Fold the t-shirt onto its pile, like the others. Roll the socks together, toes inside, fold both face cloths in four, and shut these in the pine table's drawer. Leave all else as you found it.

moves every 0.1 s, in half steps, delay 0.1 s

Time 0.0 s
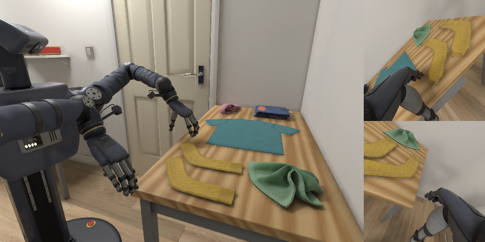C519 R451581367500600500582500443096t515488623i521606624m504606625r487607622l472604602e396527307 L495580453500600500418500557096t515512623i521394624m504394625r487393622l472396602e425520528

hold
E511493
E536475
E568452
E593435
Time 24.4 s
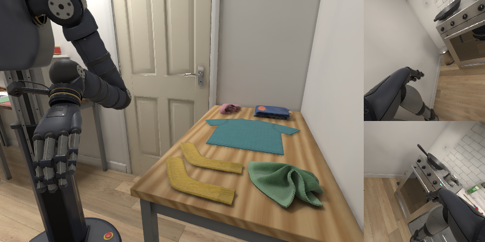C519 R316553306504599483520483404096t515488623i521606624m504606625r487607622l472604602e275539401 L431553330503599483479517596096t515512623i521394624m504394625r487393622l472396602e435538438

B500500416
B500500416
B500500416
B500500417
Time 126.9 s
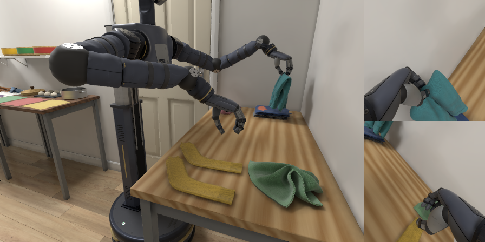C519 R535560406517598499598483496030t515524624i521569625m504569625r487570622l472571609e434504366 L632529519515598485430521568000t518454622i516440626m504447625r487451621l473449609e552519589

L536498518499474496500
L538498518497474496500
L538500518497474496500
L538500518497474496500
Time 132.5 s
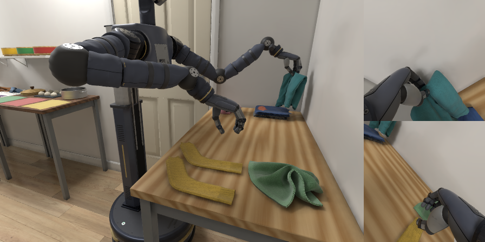C519 R535560406517598499598483496030t515524624i521569625m504569625r487570622l472571609e434504366 L649529528524597490411526536000t518454622i516440626m504447625r487451621l473449609e554533561

hold
hold
hold
hold
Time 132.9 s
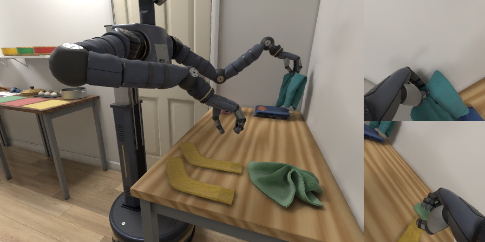C519 R535560406517598499598483496030t515524624i521569625m504569625r487570622l472571609e434504366 L649529527524597490411526536000t518454622i516440626m504447625r487451621l473449609e554533561

hold
hold
hold
hold
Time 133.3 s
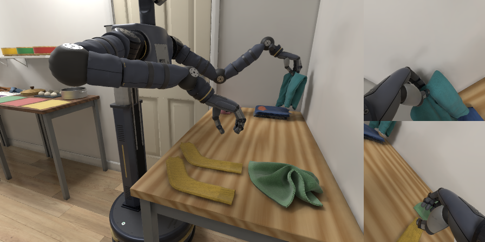C519 R535560406517598499598483496030t515524624i521569625m504569625r487570622l472571609e434504366 L649528527524597490411526536000t518454622i516440626m504447625r487451621l473449609e554533561

hold
hold
hold
hold
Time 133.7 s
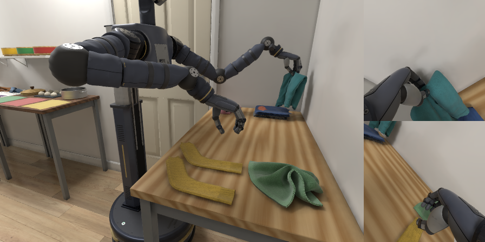C519 R535560406517598499598483496030t515524624i521569625m504569625r487570622l472571609e434504366 L649529527524597490411526536000t518454622i516440626m504447625r487451621l473449609e554533561

hold
hold
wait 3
L508500499500508500500
L516502497500518500500
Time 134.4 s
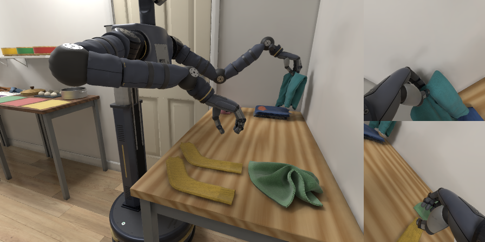C519 R535560406517598499598483496030t515524624i521569625m504569625r487570622l472571609e434504366 L649529527524597490411526537000t518454622i516440626m504447625r487451621l473449609e554533561

L518502499500522500500
L518502499500522500500
L518502497500522500500
L519502495500520500500
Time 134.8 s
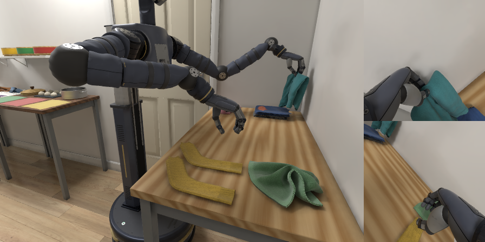C519 R535560406517598499598483496030t515524624i521569625m504569625r487570622l472571609e434504366 L653529527522597487418526551000t518454622i516440626m504447625r487451621l473449609e557529561

L519500495500520500500
L518502497500522500500
L518502497500522500500
L518502497500520500500
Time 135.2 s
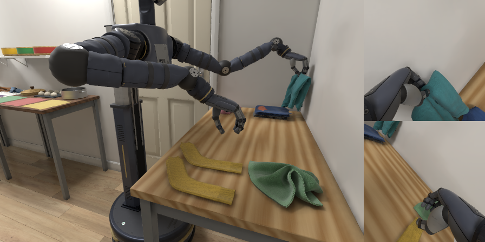C519 R535560406517598499598483496030t515524624i521569625m504569625r487570622l472571609e434504366 L657530526519597483428525564000t519454622i516440626m504447625r487451621l473449609e560521560

L510506498500512500500
L502512500
L500516500
L500514500
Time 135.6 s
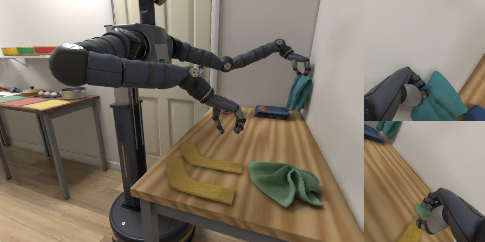C519 R535560406517598499598483496030t515524624i521569625m504569625r487570622l472571609e434504366 L659532525518597482432525569000t519454622i516440626m504447625r487451621l473449609e562516558

L500514500
L498512500
L487508506
L476504512
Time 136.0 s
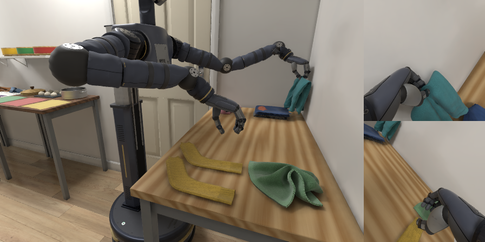C519 R535560406517598499598483496030t515524624i521569625m504569625r487570622l472571609e434504366 L659535525518597482432525569000t519454622i516440626m504447625r487451621l473449609e562518559

R498500500 L470504513
L470502513
L470502513
L472502513
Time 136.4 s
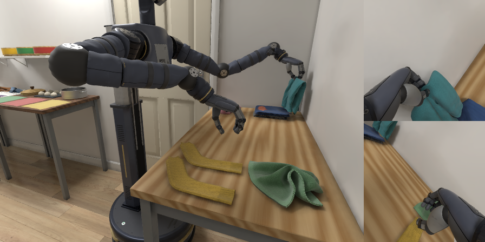C519 R535560406517598499598483496030t515524624i521569625m504569625r487570622l472571609e434504366 L653535528518597482432526569000t519454622i516440626m504447625r487451621l473449609e558525562

L471504511498500500500
L471506511498500498500
L472506513498500498500
L472506515498502498500
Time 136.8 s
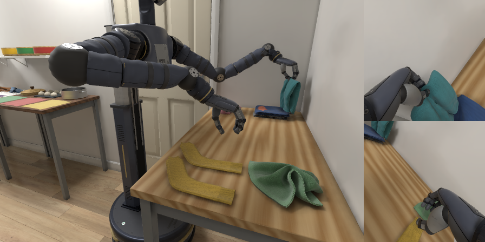C519 R535560406517598499598483496030t515524624i521569625m504569625r487570622l472571609e434504366 L646537531519596481432527569000t519454622i516440626m504447625r487451621l473449609e554532566

L472506513498502498500
L471506511498500498500e479528508
L471508511498500498500
L473512511496500499500
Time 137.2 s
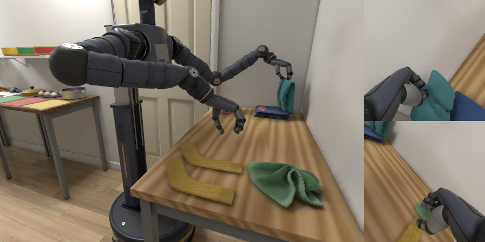C519 R535560406517598499598483496030t515524624i521569625m504569625r487570622l472571609e434504367 L640538533521596479433529568000t519454622i516440626m504447625r487451621l473449609e549538569

L474512513495500497500
L474512513497500496500
L471512511497500496500
L473510509
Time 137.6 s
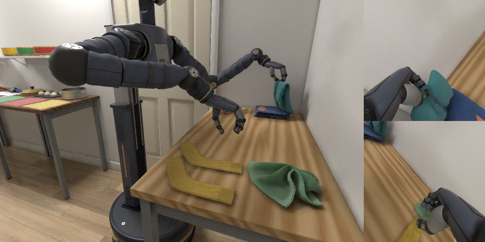C519 R535560406517598499598483496030t515524624i521569625m504569625r487570622l472571609e434504367 L634541536523594477434533568000t519454622i516440626m504447625r487451621l473449609e544544572

L485506505498500498500
hold
hold
L500500500500502502500
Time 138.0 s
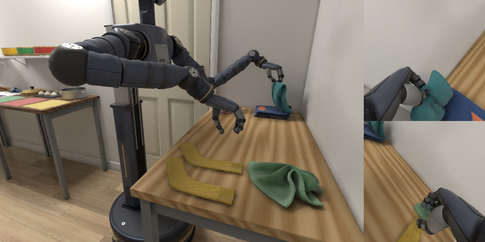C519 R535560406517598499598483496030t515524624i521569625m504569625r487570622l472571609e434504366 L632542537524594475434535567000t519454622i516440626m504447625r487451621l473449609e540547574

hold
hold
hold
L500500500
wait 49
L498500500
L489508504500498498500
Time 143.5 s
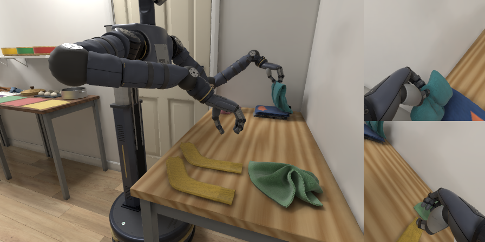C519 R535560406517598499598483496030t515524624i521569625m504569625r487570622l472571609e434504366 L632542537523594475435534568000t519454622i516440626m504447625r487451621l473449609e541547574

L479516508498498498500
L475518510
L477518510498500498500
L477520508498500498500
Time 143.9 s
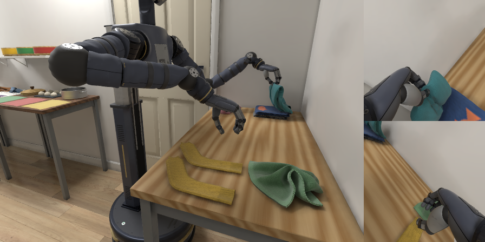C519 R535560406517598499598483496030t515524624i521569625m504569625r487570622l472571609e434504366 L628545538524594475434535567000t519454622i516440626m504447625r487451621l473449609e536550575

L477520508498500498500
L477520510498498498500
L477522510497496496500
L479524510497496496500
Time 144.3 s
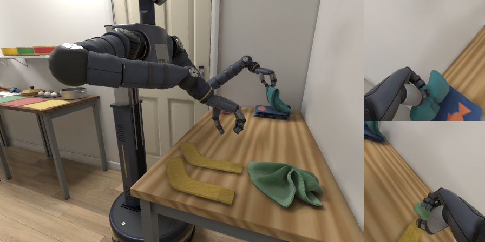C519 R535560406517598499598483496030t515524624i521569625m504569625r487570622l472571609e434504366 L623549540526593473434537565000t519454622i516440626m504447625r487451621l473449609e530555577

L481526507497498496500
L481526507495498497500
L479526508
L481526507498496498500
